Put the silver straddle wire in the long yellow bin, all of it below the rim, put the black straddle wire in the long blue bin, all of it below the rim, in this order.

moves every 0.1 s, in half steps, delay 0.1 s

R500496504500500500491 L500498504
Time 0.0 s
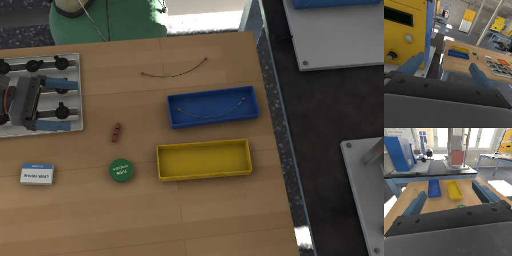C567 R453774375600507496498476403110e320734469 L566764531510512401401496489110e607814687

R513500507500500504500
R535504513501498508489
R562508522501496512500
R582512527502494518491
R593514533502494520500
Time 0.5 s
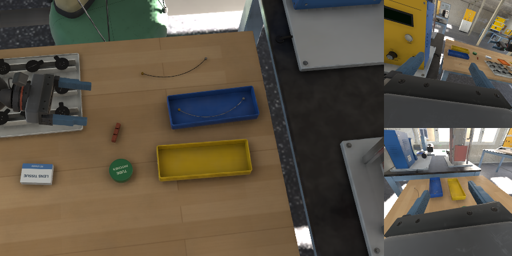C567 R464776378599514499502477403085e323731465 L566764531510512401401496489110e607814687

R599516535502494522491e565454448
R597516535502494522500e573450446
R593516533502494520500 L498496504
R595518535504494520492e569480442
R595520535504494522500e570496438
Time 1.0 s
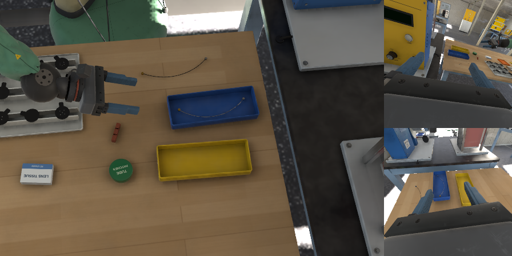C567 R493783387593536506513482403067e343718450 L566764531510512401401496489110e608814687

R595520533502494522491e572500438
R589520532502494520500e576498441
R584518530502496518492e577496445
R578516527502496518500e577496449
R572516527501496516491e579498453
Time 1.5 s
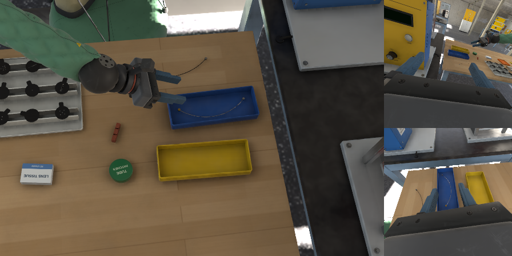C567 R516789395584552511521487403050e359717438 L566764531510512401401496489110e608814686

R572520527501496516500e581502453
R568520524503496516500e580502457
R568522524503496516491e584504457
R566524526501494514500e586506460
R564524524501494514500e586506464
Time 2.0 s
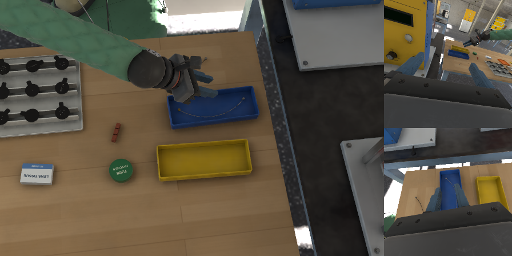C567 R538797402573566516527493404032e384716426 L566764531510512401401496489110e608814686

R564526524503496516492e591506466
R562532524503496516500e606484477
R564538524503496516500e620470487
R556542521501498510500e606486487
R545546518499498506500e582506483
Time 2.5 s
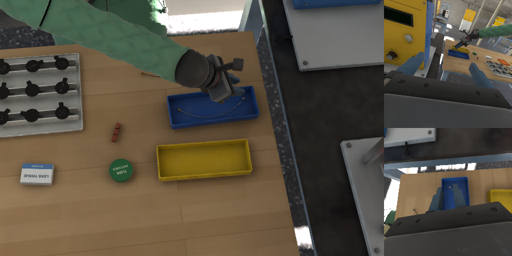C567 R555806407563575520531500405024e405712422 L566764531510512401401496489110e608814686

R527542510e560516483
R511536507
R504520504
hold
R498496504
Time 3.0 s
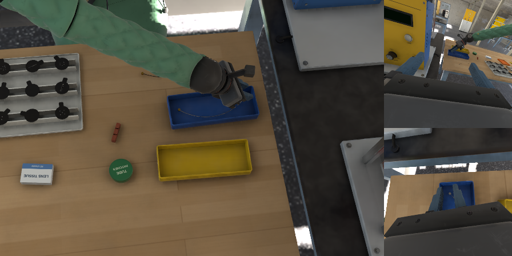C567 R561816409561576521532500405024e417714419 L566764531510512401401496489110e608814686

hold
hold
hold
R498496502
R496494504
hold
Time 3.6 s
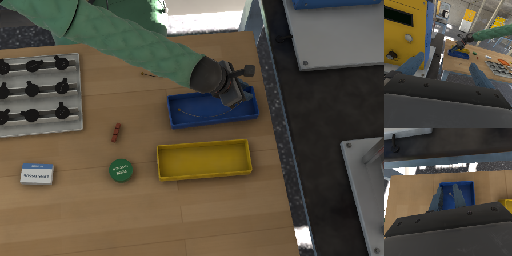C567 R561816409561576521532500405024e416714419 L566764531510512401401496489110e608814686

hold
R500494502
hold
R500500502500500500491
R500512502
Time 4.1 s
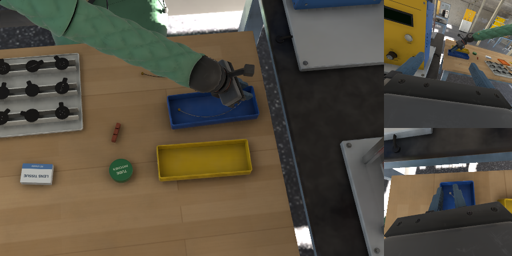C567 R560816409561576521532500405024e416714419 L566764531510512401401496489110e608814686

R502522502
R502524502
R500522502
R498518504
R498512504
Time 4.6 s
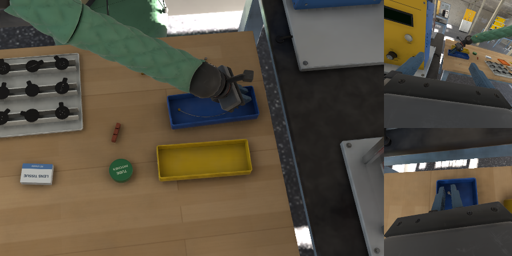C567 R561823409561576521532500405015e418717417 L566764531510512401401496489110e608814686

R498508502
R500504502
R500500504
hold
hold
R498498502500500500485
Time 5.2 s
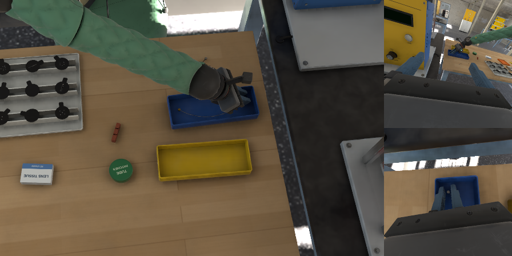C567 R561825409561576521532500405015e419718417 L566764531510512401401496489110e608814686

hold
hold
hold
hold
hold
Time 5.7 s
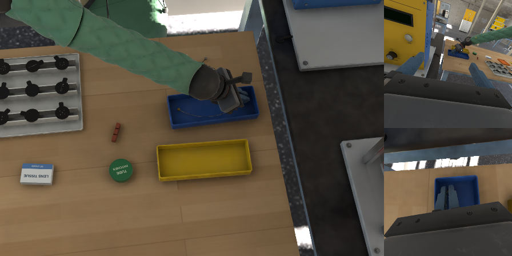C567 R561825409562576521532500405006e418718417 L566764531510512401401496489110e608814686

R500474502
R500446500
R497418494
R493402485500502500500
R489400471500506500500
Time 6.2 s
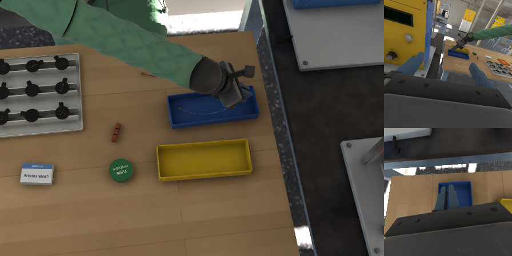C567 R560810407562576520531500405006e414712420 L566764531510512401401496489110e608814686

R484402454500506498500e482476516
R479418438500506498500e483492507
R475434421500506498500e484508499
R470452411500508498500e489518491
R468464407500508498500
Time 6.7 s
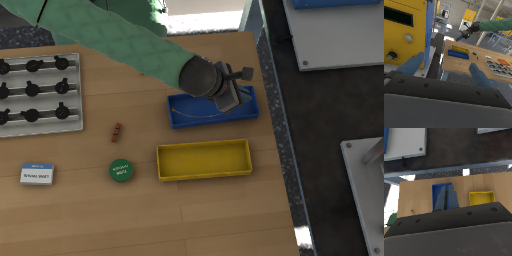C567 R554790388564575517525500403006e405710423 L566764531510512401401496489110e608814686

R470476413500506498500
R473488425500506500500
R479494438498504500500
R482496452
R488498475
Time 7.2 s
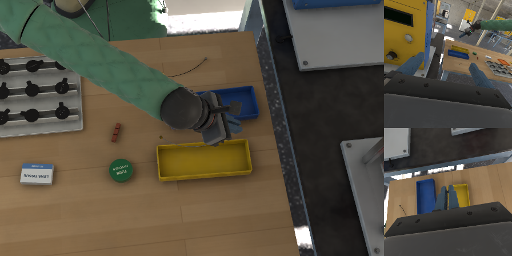C567 R548787368565574515521500402006e403716420 L566764531510512401401496489110e608814687

hold
hold
R500494504
hold
hold
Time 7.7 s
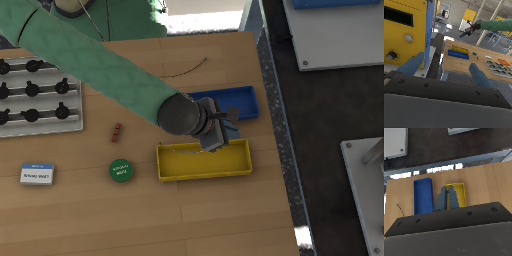C567 R547787366565574514521500402006e403717419 L566764531510512401401496489110e608814687

R500496504
R501496506
hold
hold
hold
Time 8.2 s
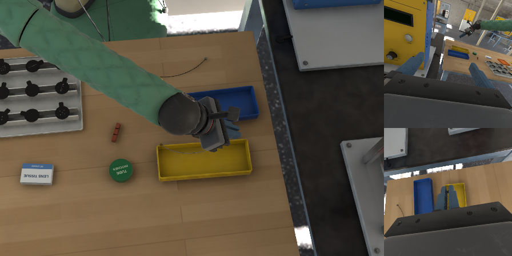C567 R548787366565574514521500402006e403717419 L566764531510512401401496489110e608814687

R504514502
R508534503
R514554505500502498500
R516564505
R514568503
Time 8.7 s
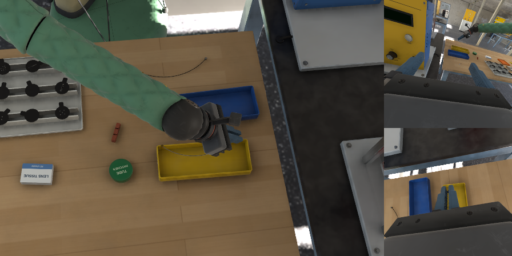C567 R550797367566574514521500402006e405720417 L566764531510512401401496489110e608814687

R512564503
R508556505
R506552505
R506544503
R504540502
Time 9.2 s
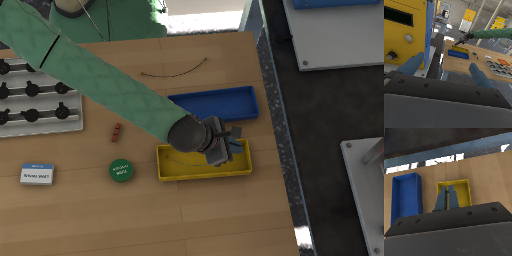C567 R554816367566574514521500402006e411729413 L566764531510512401401496489110e608814687

R502534502
R500526504
R498518504
R498512504
R498506502
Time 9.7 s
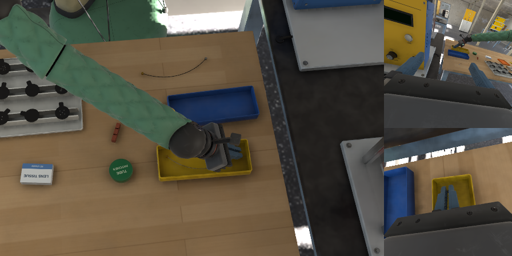C567 R554824367566574514521500402006e412733411 L566764531510512401401496489110e608814687

hold
hold
R500494504
hold
hold
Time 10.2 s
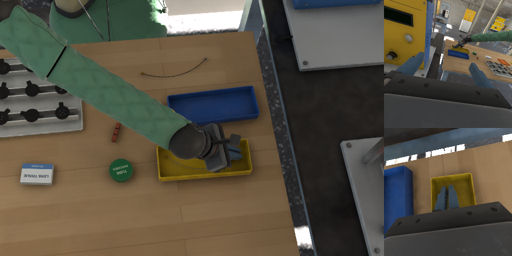C567 R554824367566574514521500402006e413733411 L566764531510512401401496489110e608814687

hold
hold
hold
hold
hold
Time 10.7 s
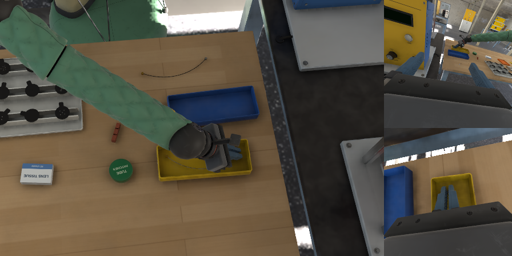C567 R554824367566574514521500402006e413733411 L566764531510512401401496489110e608814687

hold
hold
hold
R498496502500500500510
hold
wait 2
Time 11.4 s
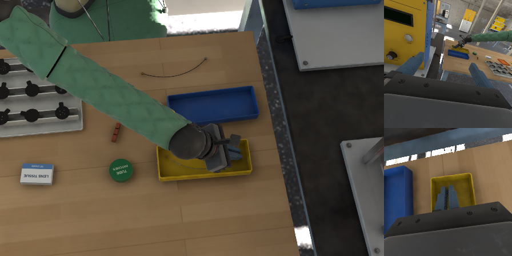C567 R554824367566574514521500402015e413733411 L566764531510512401401496489110e608814687

hold
hold
R497474506e516488503
R497450510
R496434524500498500503
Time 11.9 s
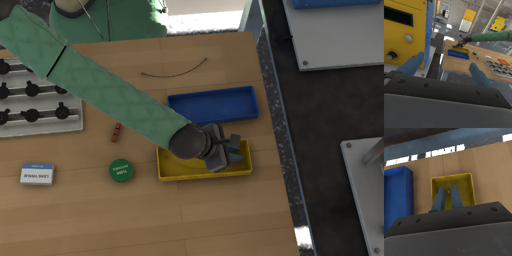C567 R554821367566574514521500402016e412730413 L566764531510512401401496489110e608814686

R488428541500496502500
R482436565498490502500
R479450582498486504500
R476468590500486504500
R475480594500484504500
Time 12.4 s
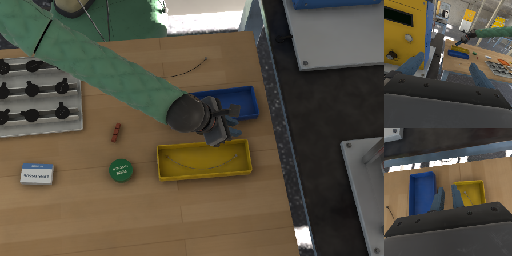C567 R550806383564575518528499404019e403720418 L566764531510512401401496489110e608814686

R475492598500484504503
R475496598500484504500
R473502602500484504500e493480511
R473504602498484504500
R475510598498484504500
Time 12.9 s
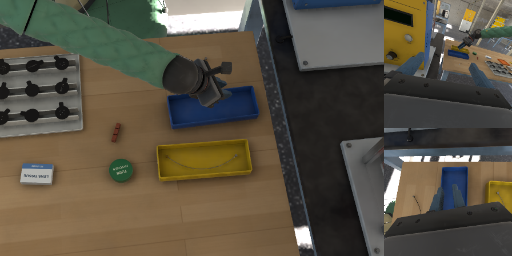C567 R543805409558577526542499409022e396713423 L566764531510512401401496489110e608814686

R475516596500484504500
R476518588500486504500
R477522580500488504503
R482524571500490502500
R485524557500494502500
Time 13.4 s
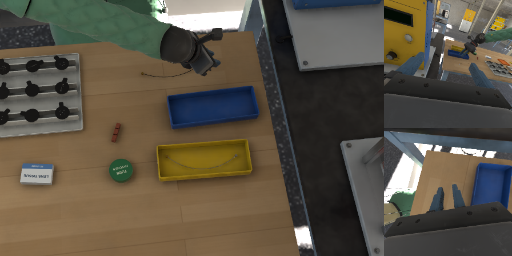C567 R536811433552579532553500415025e395710425 L566764531510512401401496489110e608814686

R488522539
R492520527500498500500
R497510516
R497500506
hold
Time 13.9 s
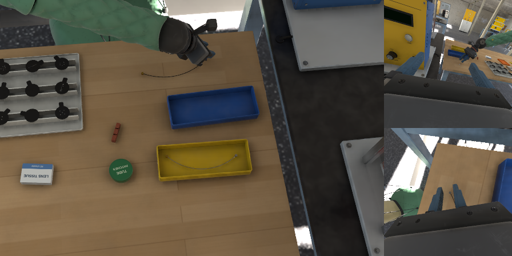C567 R535817441551580533555500416025e396710425 L566764531510512401401496489110e608814686

hold
R500510504
R502522502e525510486
R502526502e525512486
R500522502e521514488
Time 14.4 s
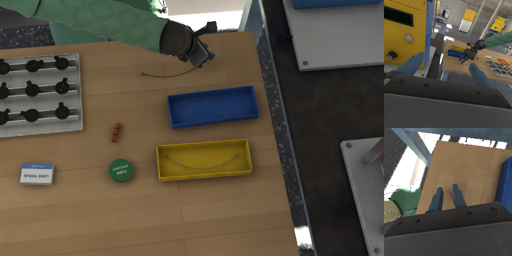C567 R535821441551580533555500416025e399711424 L566764531510512401401496489110e608814686

R498518504e517514487
R498514502e517514487
R498510502e517510489
R500506502e515510491
Re515506493
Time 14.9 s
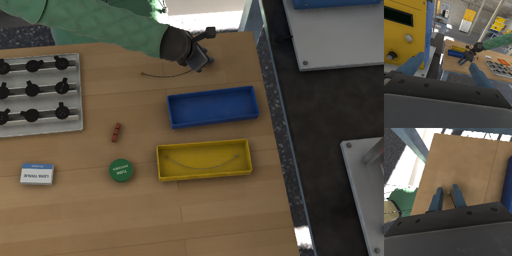C567 R535825441551580533555500416025e400713422 L566764531510512401401496489110e608814686

hold
hold
R498498504500500500475
hold
hold
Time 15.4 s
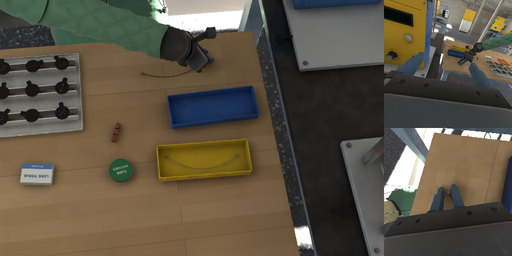C567 R535826441551580533555500416006e400713422 L566764531510512401401496489110e608814686

hold
hold
hold
R500474502
R500448500
R503422494500502498500
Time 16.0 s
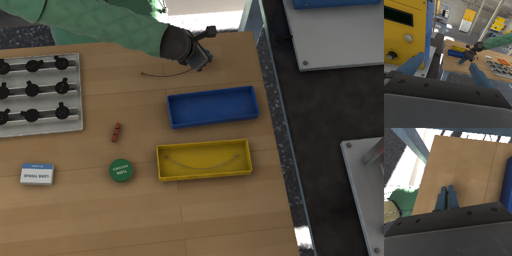C567 R535821441551580533555500416006e398711423 L566764531510512401401496489110e608814686

R505408488e484476519
R512402479500504498500
R519402466502508498500
R527414450502508498500
R532428437502508496500
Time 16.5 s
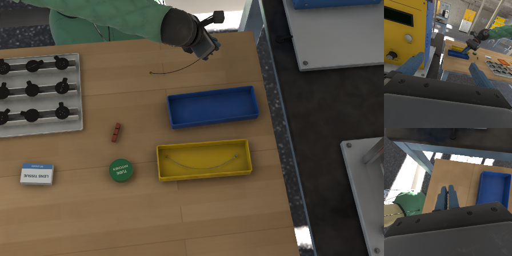C567 R539796432554578532550500414006e393706429 L566764531510512401401496489110e608814686

R539444427500508496500
R541462421500508496500
R541474423500508496500e550510480
R534486433500508498500
R529492444
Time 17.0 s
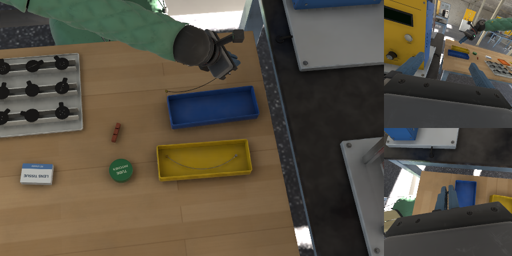C567 R550787411558576529544501410005e400708425 L566764531510512401401496489110e608814686

R522496458500502498500
R510498477
hold
hold
R500494504
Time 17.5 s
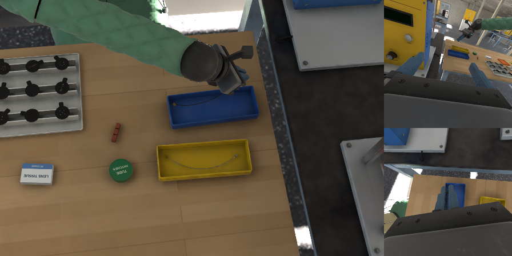C567 R554787405559576528543500410005e403710423 L566764531510512401401496489110e608814686

hold
hold
hold
hold
hold
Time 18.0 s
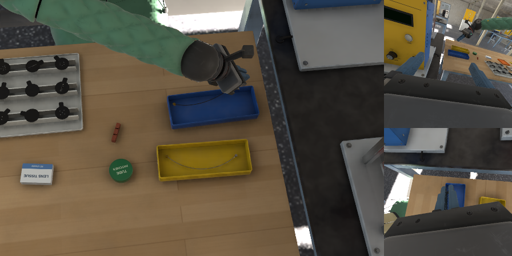C567 R554787405559576528543500410005e404710423 L566764531510512401401496489110e608814686

R498496504
hold
hold
hold
hold
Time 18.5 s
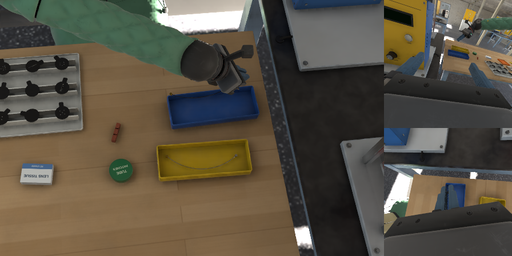C567 R554787405559576528543500410005e404710423 L566764531510512401401496489110e608814686

hold
R500498504
R504514504
R510534505
R516554505
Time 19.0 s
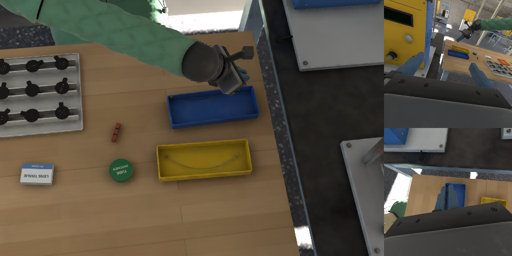C567 R555791405558576528543500410005e406711422 L566764531510512401401496489110e608814686

R518566506498500500500
R516568505
R514564505
R510558505
R508552505
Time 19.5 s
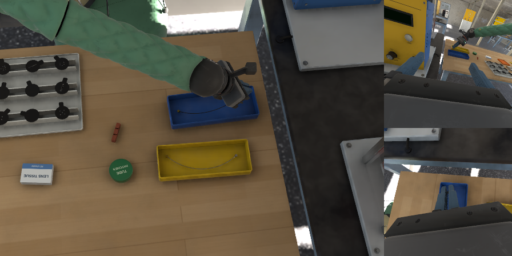C567 R559810406558576528543500410005e413718418 L566764531510512401401496489110e608814686

R506548505
R504542504
R502532504
R502526504
R500520502
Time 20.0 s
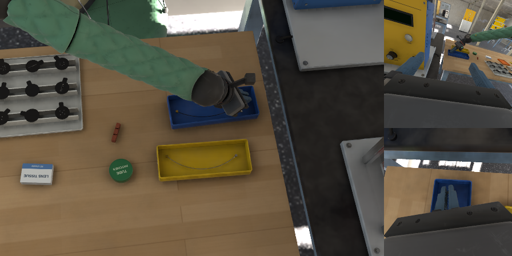C567 R561822407558576528543500410005e417723415 L566764531510512401401496489110e608814686

R498514502
R498504502
hold
hold
R498496504500502500510
hold
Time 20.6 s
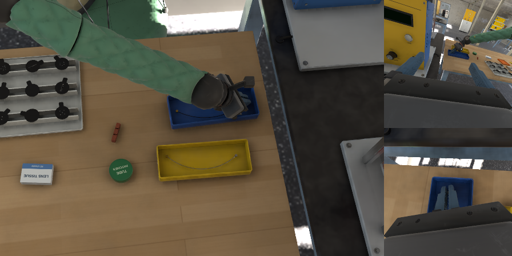C567 R561824406559576528543500410005e418724414 L566764531510512401401496489110e608814686

R500496502
hold
R500492502
R498476502e514490503
R494456501
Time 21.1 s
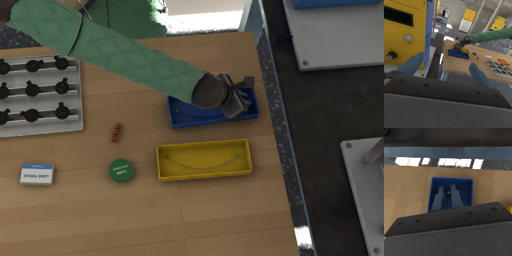C567 R561823406559576528543500410015e418722415 L566764531510512401401496489110e608814686

R490436501
R482424496
R473416490
R463418485
R455428482
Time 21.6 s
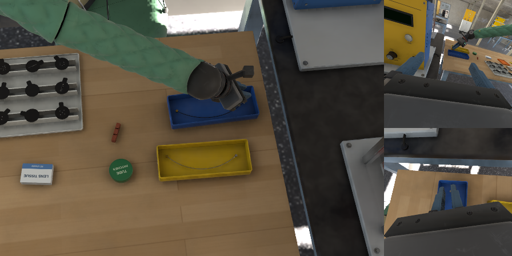C567 R556805404559576527542500409015e407716419 L566764531510512401401496489110e608814686

R452440480
R453452482
R459462484
R467472487
R475480492
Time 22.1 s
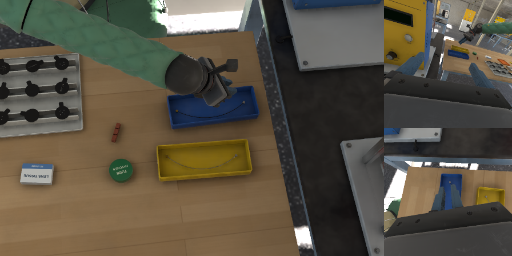C567 R544792399559576527542500409015e395716422 L566764531510512401401496489110e608814687

R484488497
hold
hold
hold
hold
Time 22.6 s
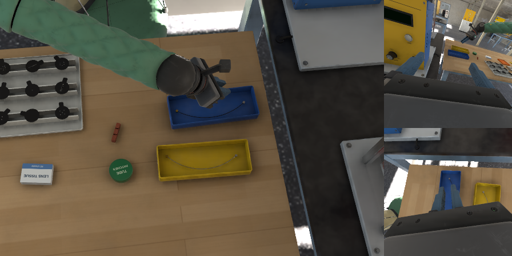C567 R542790397559576528543500410015e393716422 L566764531510512401401496489110e608814686

hold
hold
hold
hold
hold
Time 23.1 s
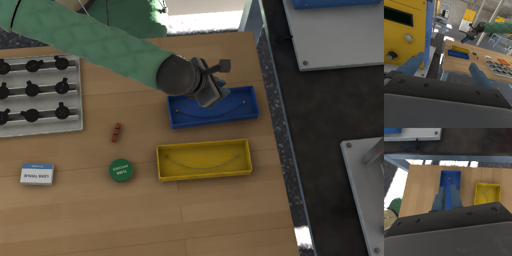C567 R542790397559576528543500410015e393716422 L566764531510512401401496489110e608814686

done
